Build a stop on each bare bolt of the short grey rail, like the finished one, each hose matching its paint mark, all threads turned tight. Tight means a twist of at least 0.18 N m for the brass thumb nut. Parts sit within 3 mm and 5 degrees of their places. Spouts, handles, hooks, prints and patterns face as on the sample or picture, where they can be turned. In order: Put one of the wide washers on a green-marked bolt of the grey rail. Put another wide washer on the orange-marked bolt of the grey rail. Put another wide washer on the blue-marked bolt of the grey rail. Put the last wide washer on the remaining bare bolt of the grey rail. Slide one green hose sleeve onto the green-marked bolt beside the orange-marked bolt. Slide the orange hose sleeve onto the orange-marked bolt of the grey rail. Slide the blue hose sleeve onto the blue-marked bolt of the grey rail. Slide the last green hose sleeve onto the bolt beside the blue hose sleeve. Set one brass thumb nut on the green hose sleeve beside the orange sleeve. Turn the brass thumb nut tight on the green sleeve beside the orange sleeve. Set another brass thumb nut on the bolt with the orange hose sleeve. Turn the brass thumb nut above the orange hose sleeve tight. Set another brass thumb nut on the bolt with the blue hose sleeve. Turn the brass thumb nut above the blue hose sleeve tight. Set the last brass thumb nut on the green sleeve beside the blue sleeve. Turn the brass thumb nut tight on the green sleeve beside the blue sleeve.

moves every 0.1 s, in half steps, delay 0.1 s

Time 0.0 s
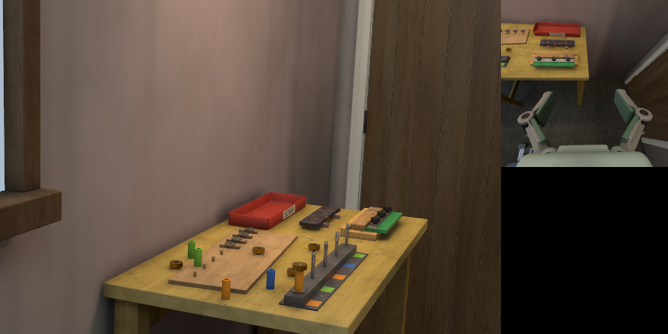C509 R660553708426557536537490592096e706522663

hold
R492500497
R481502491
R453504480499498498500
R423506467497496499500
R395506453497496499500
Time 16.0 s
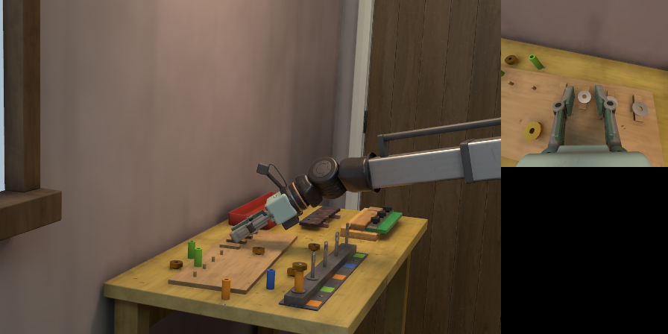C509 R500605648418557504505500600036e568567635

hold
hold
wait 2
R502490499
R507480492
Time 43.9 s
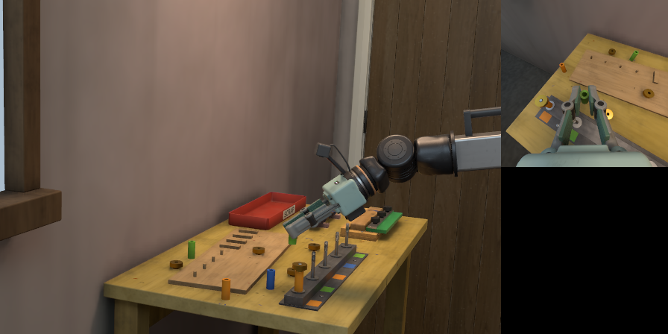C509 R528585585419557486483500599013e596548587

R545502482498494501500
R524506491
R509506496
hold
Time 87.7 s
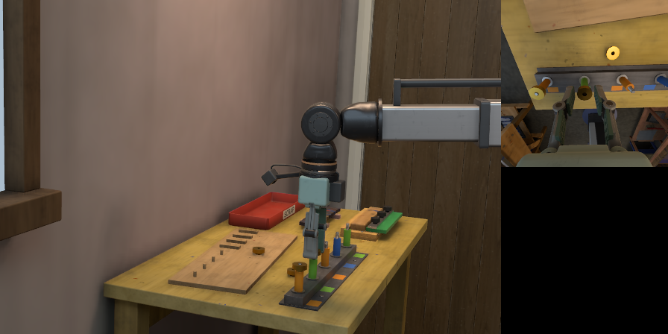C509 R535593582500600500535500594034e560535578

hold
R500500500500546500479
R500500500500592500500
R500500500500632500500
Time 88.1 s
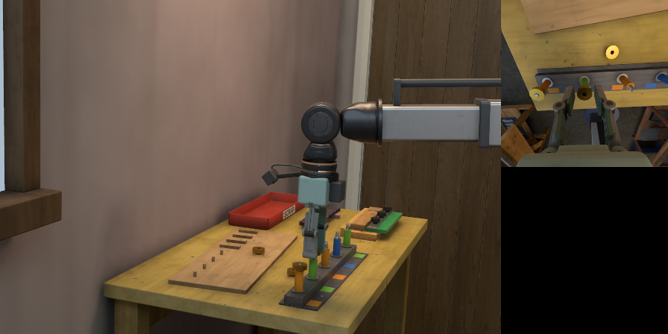C509 R535593582500600500538500593034e560535578

R500502500500648500500
R500502500500654500500
R500502500500656500500
R500502500500658500500
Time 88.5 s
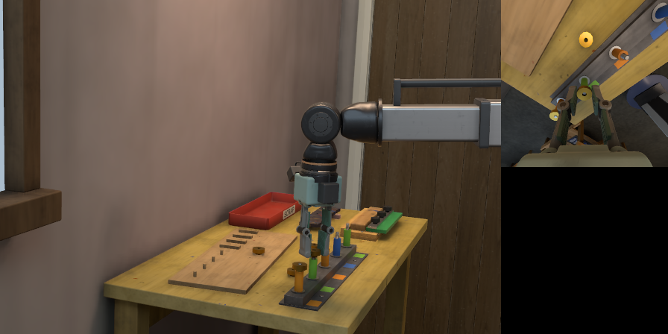C509 R535593582500600500594500535025e560535578

R500502500500658500500
R500502500500658500500
R500502500500658500500
R500502500500656500500
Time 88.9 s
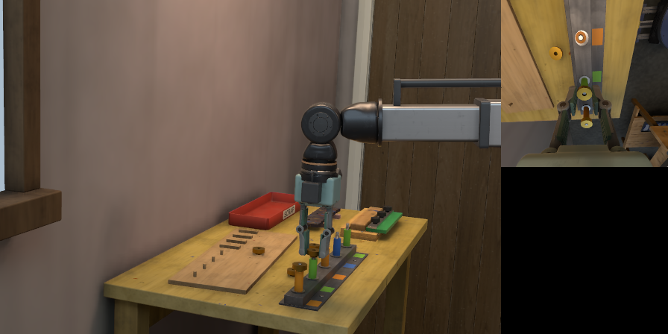C509 R535593582500600500588500453025e560535578

R500502500500656500500
R500502500500656500500
R500502500500658500500
R500502500500658500500
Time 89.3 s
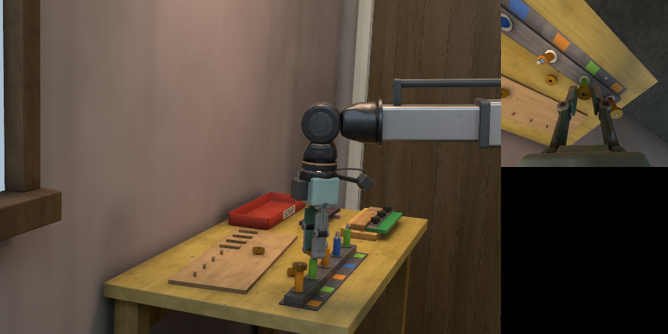C509 R535593582500600500525500403025e560535578

R500502500500658500500
R500502500500656500500
R500502500500656500500
R500502500500656500500
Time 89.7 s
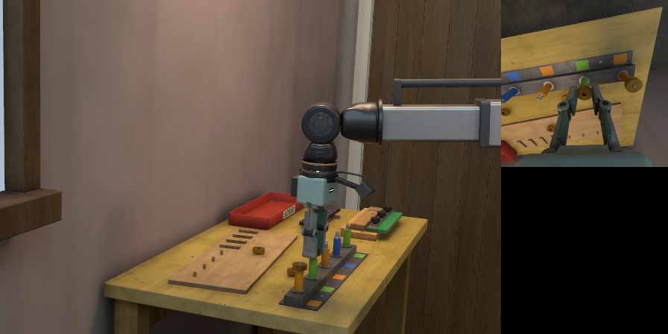C509 R535593582500600500444500417025e560535578

R500502500500658500500
R500502500500658500500
R500502500500658500500
R500502500500656500500
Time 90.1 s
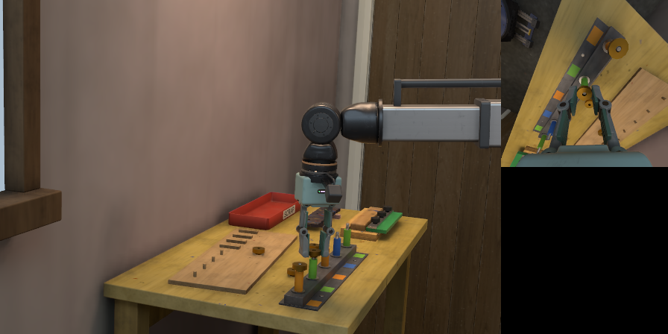C509 R535593582500600500401500486025e560535578

R500502500500656500500
R499502498500656500500
R499502498500658500500
R499502498500658500500
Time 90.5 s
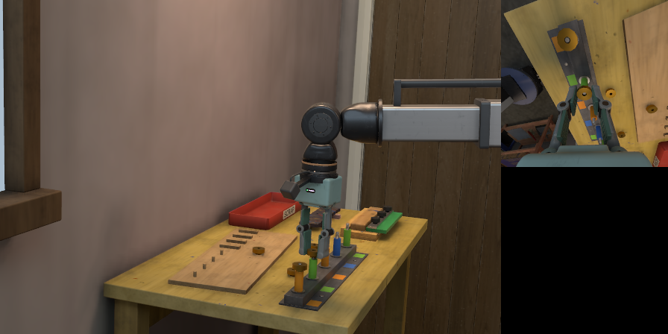C509 R535593582500600500423500564025e560535578

R500502500498650501500
R500502500498610501500
R500502500498564501500
hold
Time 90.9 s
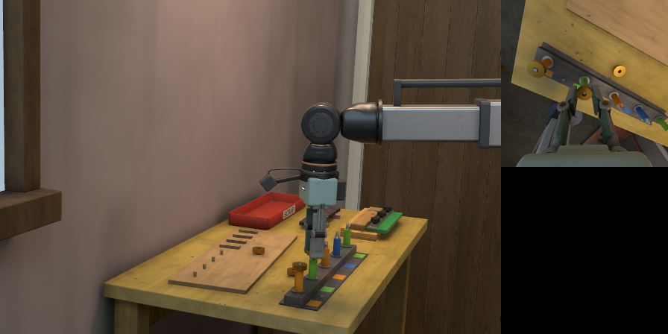C509 R535593582500600500481500598025e560535578

hold
hold
hold
R499500498500500500510
R499500498500492500500
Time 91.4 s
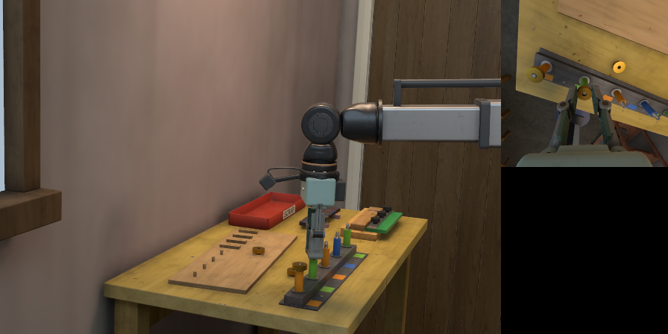C509 R535593582500600500493500600025e560535578

R499500498500452500500
R500500500498406501500
R501500502498370501500
R501500502500352500500
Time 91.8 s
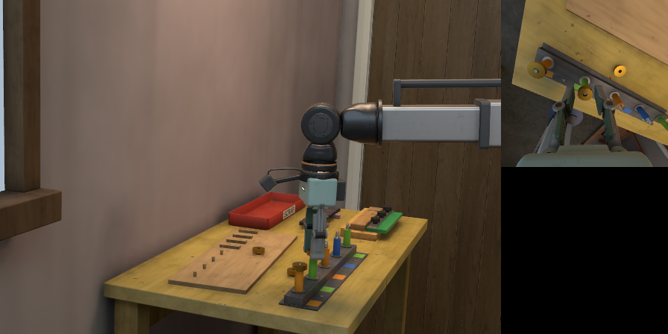C509 R535594582500600500475500597035e560535578

R500500500500346500500
R500500500500344500500
R500500500500344500500
R500500500500344500500
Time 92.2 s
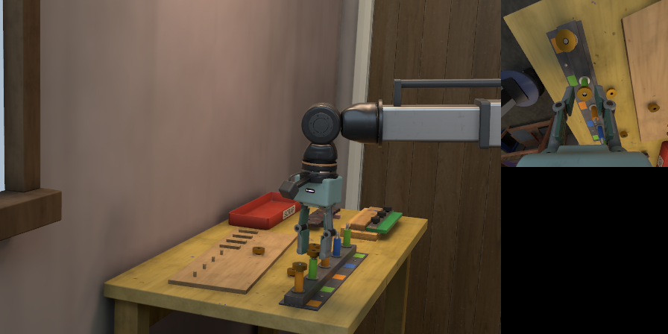C509 R535594582500600500413500549035e560535578

R500500500500344500500
R500500500500344500500
R500500500500344500500
R500500500500344500500
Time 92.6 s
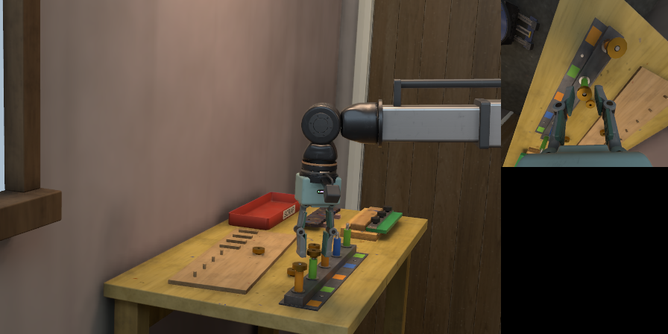C509 R535594582500600500405500469035e560535578

R500500500500344500500
R500500500500344500500
R500500500500344500500
R500500500500342500500
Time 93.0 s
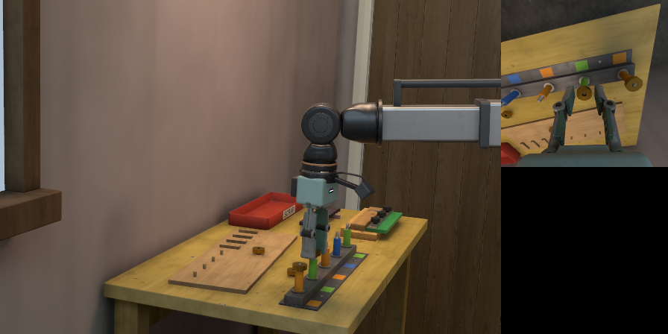C509 R535594582500600500450500413035e560535578

R500500500500342500500
R500500500500342500500
R500500500500344500500
R500500500500344500500
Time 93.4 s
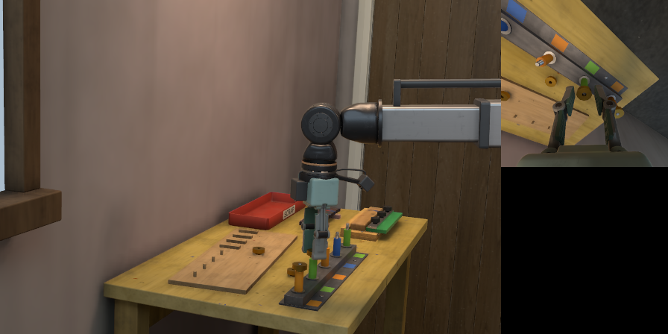C509 R535594582500600500541500409035e560535578

R500500500500344500500
R500500500500344500500
R500500500500344500500
R500500500500344500500
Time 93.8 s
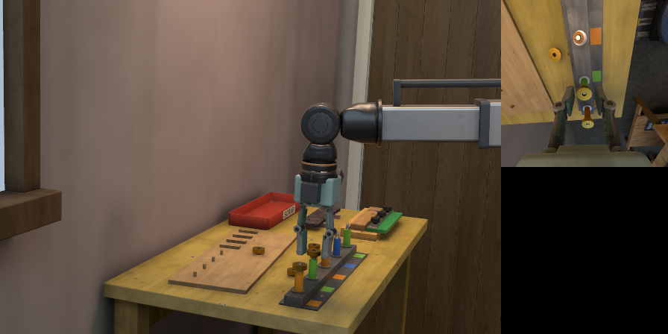C509 R535594582500600500591500459035e560535578

R500500500500344500500
R500500500500344500500
R500500500498342501500
R500500500498350501500
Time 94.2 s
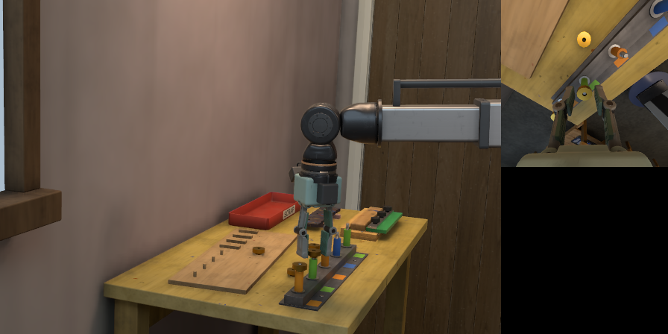C509 R535594582500600500587500549035e560535578

R500500500498388501500
R500500500500442500479
R500500500500518500500
R500500500500582500500
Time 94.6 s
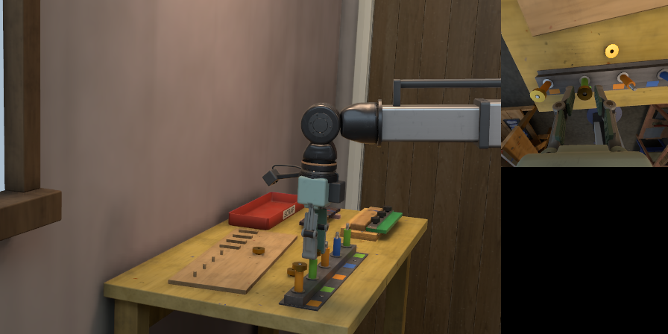C509 R535594582500600500538500592035e560535579

R500500500500626500500
R500500500500648500500
R500500500500654500500
R500500500500656500500
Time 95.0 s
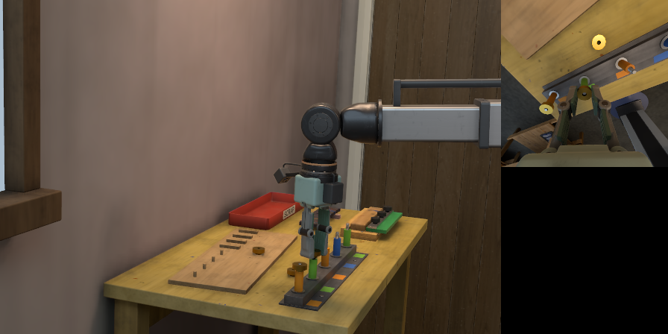C509 R535594582500600500572500569023e560535579

R500500500500656500500
R500500500500658500500
R500500500500658500500
R500500500500658500500
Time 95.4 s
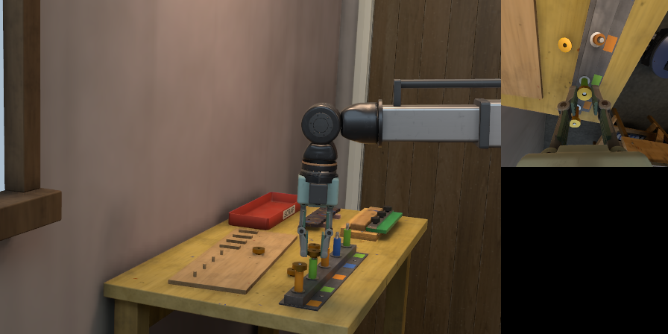C509 R535594582500600500600500493023e560535579

R500500500500656500500
R500500500500656500500
R500500500499656498500
R500500500499658498500
